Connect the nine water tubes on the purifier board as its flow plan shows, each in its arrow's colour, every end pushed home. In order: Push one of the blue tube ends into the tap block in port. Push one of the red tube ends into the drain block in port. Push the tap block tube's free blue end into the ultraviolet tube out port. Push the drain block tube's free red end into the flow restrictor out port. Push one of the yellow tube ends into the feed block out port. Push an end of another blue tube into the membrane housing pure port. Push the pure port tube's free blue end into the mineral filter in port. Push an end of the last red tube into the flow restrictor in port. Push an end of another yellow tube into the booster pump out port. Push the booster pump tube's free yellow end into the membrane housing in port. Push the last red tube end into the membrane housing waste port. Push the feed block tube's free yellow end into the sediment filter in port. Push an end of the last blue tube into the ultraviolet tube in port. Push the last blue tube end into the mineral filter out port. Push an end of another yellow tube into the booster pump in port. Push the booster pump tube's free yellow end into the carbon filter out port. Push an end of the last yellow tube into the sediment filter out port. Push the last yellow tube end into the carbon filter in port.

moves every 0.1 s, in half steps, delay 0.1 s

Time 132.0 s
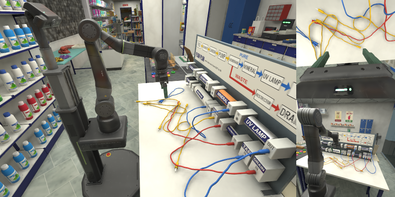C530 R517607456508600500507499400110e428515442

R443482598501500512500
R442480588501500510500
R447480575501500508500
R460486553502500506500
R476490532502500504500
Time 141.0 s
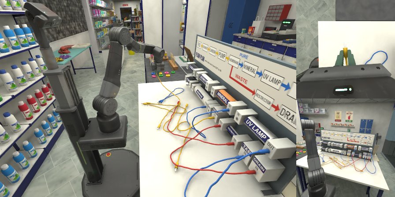C530 R519623560498593536600500506012e457528483

R570510477502558500500
R566508470502558500500
R564504468500558498500
R560500470500558498500
R558498470500558498500
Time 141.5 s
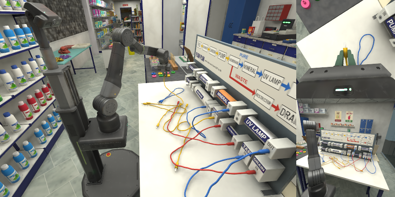C530 R539625553519593531585500447012e462530483

R556498468500558498500
R556500470500558498500
R556502470500558498500
R558510468502558498500
R560522466502558498500
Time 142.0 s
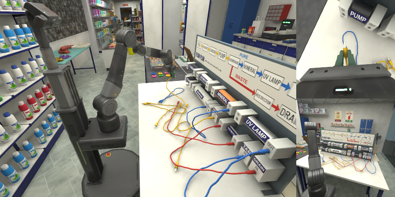C530 R554626545533593518549500413012e467533485

R561540464500556498500
R562554466500552500500
R564554474500542498500
R559548482500528498500
R543532489500514498500
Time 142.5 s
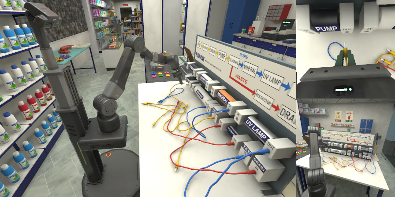C530 R573641538538592502507500400012e480544492

R528518496
R514506499
R506504498
R502500498
hold
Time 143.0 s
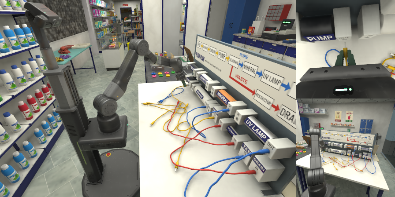C530 R576643538539592502507500400012e483547493

hold
hold
hold
R496496498
hold
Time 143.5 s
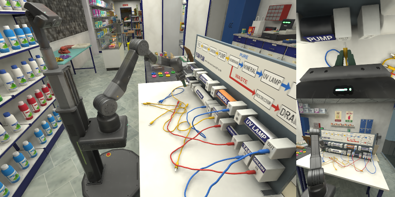C530 R576643538539592502507500400012e483547493

hold
hold
R506496498500500502500
R514496499
R516498497500500502500
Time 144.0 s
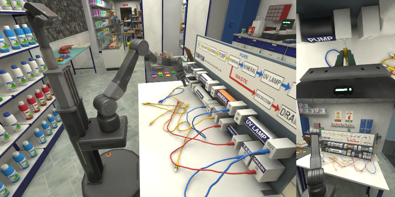C530 R578642538538593502507500400012e484548494

R514498499
R514498499500500502500
R514498499
R518498497
R520500497
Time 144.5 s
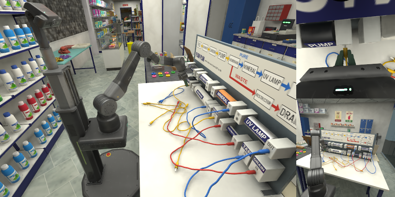C530 R581642538535594502507500400012e487551494

R522500498500500494500
R526500498
R530502498
R530502498502500494500
hold
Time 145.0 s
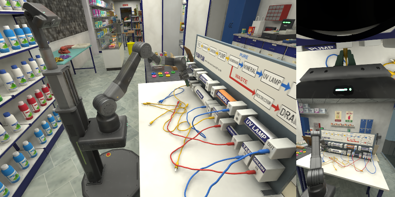C530 R583642538536593502507500400012e489553495

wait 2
R528502498
R520500497
R512500497
R504500496500500494500
R498498496
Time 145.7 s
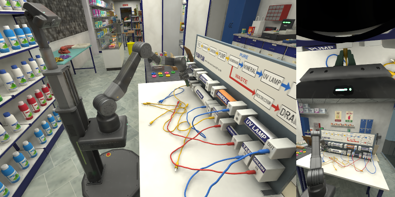C530 R583642538536593503507500400012e488551494

R496498494
hold
hold
R498498494500500500518
hold
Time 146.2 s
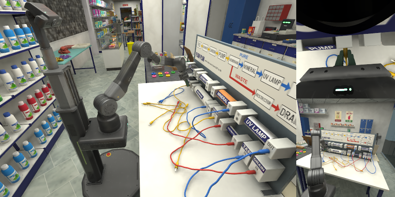C530 R583642538537593503507501400012e487551494

hold
R496498496
hold
hold
R492486497
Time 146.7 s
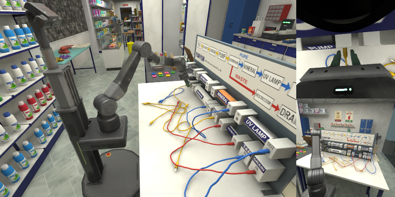C530 R582642538537593503507500400030e487551494

R484466497
R480452497
R482456497
R486468497
R492482499
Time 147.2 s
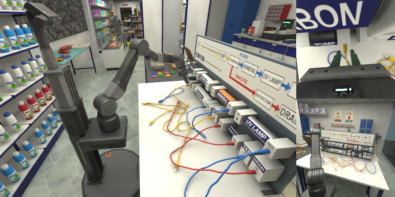C530 R578633537537593503507500400030e482545491

R496490500
hold
hold
hold
R485498479500510500500
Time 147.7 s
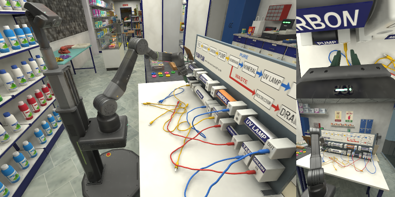C530 R578632538537593503507500400030e482545491

R469498458500522502503
R450498434500536504500
R438498416500548504500
R428500405502556506500
R426500403502560506500
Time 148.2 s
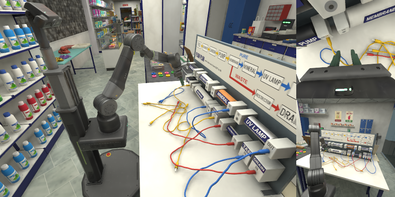C530 R562632516532594489465500406033e474535483

R428500405502560506500
R428498407502560506500
R430498409504562504500
R432498413504562504500
R434498415504560504500
